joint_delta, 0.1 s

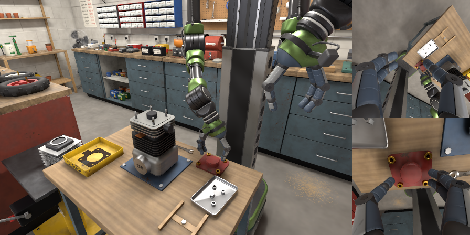R joints -36 10 61 41 -53 106, 417 92 58, 0 0 -100, 0 -100 0, 70, tips 0 -44 146, 12 43 147, -12 43 146. L joints 22 16 107 40 -106 121, 539 335 366, 0 0 -100, 59 -81 0, 53, tips 0 35 146, 12 -36 146, -12 -36 147. Torso joints 810. Base. Camera 1027 395 549, -70 -56 -44, -61 79 -4

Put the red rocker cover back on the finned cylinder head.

R499516445521530468501t500500500i500500500m500500500 Lt500500500i500500500m500499500 B500500500
